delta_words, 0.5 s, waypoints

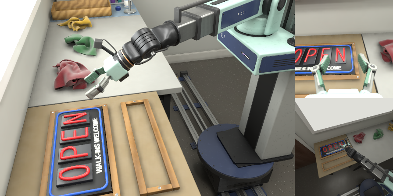R -193 465 716, -80 57 -18, -21 1 98, 80. Camera 1398, -1 58 82, 100 1 0

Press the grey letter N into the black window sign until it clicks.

R right 8 up 8 away 4 tipaway 0
